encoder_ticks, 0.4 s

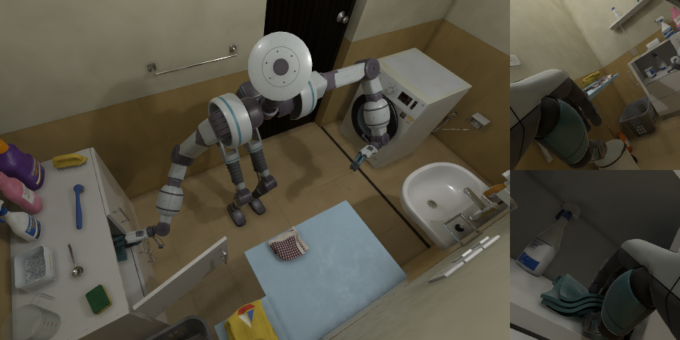R joints -6 17 36 74 -73 -64 127, 31 -891 536, -20 -80 -57, -12 -56 82, 29, tips 21 33 153, 30 82 154, 6 82 154. L joints 25 92 -47 90 5 72 41, 412 506 766, 15 -63 -76, -21 74 -65, 24, tips 21 -36 153, 30 -80 154, 6 -81 154. Torso joints 414. Base. Camera 813 -607 2055, -45 36 -82, 55 83 6
1980,2236,2456,2890,1219,1322,3493,29,21,33,153,30,82,154,6,82,154,2329,3097,1511,3077,2103,2868,2509,24,21,-36,153,30,-80,154,6,-81,154,414,0,0,2048

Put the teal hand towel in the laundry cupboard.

1971,2188,2450,2975,1222,1288,3440,29,21,33,153,30,83,154,6,82,154,2329,3097,1511,3077,2103,2868,2510,24,21,-36,153,30,-81,154,6,-81,154,414,0,0,2048
